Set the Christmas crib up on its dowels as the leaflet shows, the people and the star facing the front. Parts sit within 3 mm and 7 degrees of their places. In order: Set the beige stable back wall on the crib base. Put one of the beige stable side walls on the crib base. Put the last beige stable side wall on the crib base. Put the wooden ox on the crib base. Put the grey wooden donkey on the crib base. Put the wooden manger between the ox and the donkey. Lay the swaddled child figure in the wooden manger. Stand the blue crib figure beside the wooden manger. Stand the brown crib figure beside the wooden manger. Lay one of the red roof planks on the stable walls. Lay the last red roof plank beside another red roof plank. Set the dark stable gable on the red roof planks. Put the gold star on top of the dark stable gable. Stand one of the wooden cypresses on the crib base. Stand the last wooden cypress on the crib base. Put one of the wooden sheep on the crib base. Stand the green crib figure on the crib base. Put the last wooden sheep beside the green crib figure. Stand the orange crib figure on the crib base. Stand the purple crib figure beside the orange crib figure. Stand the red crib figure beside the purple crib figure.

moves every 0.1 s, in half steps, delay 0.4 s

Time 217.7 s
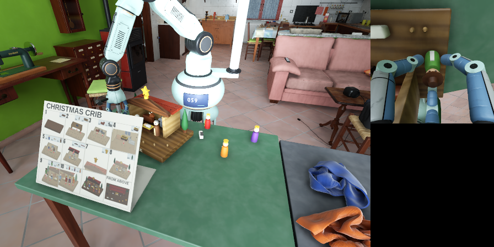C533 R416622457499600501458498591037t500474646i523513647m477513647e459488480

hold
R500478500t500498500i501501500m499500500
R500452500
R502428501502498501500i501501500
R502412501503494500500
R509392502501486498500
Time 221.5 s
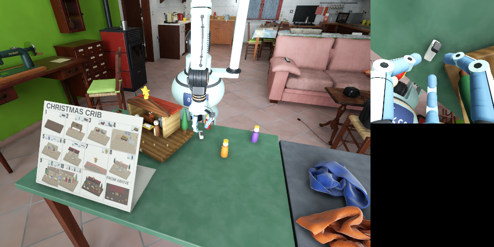C533 R517626439506599509400507494043t500471646i525515646m474514647e513480458

hold
hold
Rt500504500i496497500m505498500
hold
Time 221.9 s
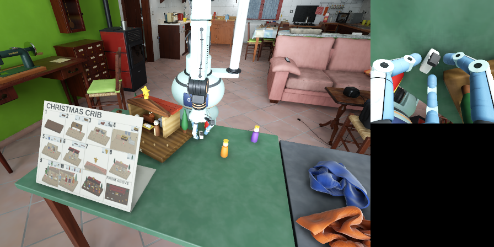C533 R517635439506599509400507494043t500471646i525515646m474514647e513488452

Rt500504500m505497500
Rt500504500i496498500m505497499
Rt500504500i496498500m505497499
Rt500504500i496498500m505497500
Rt500504500i496498500
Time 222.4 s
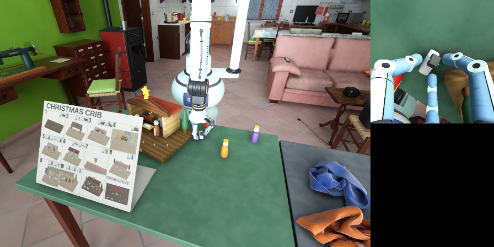C533 R517636439506599509400507494037t500473646i523513646m477513647e513488451

Rt500499500i496497500m504498500
Rt500499500i496497500m499500500
Ri496497500
Ri495497500
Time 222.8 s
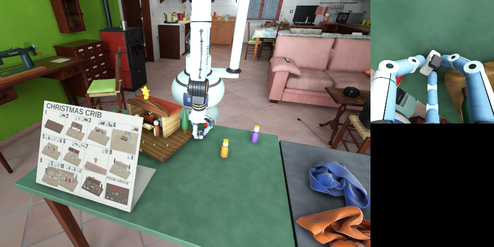C533 R517636439506599509400507494027t500478646i519511646m483510646e513488451

Rt500501499i499499499m501499499
Rt500506498i495496497m507496497
Rt500510496i491494494m512493494
Rt500512495i489492493m513492493
